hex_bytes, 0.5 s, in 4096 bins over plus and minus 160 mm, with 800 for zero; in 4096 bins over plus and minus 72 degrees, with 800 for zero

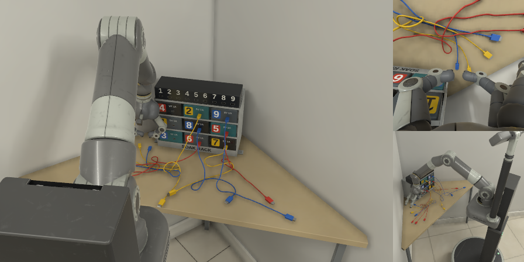R -201 861 1160, -4 100 6, -99 -4 12, 15, tips 0 -20 157, 30 125 157, 0 18 160, -30 124 157. Base. Camera 955, 0 59 81, 100 1 0

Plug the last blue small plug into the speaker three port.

7A47F885381F7FD826E5B800800800800800800800800800800800800800800800
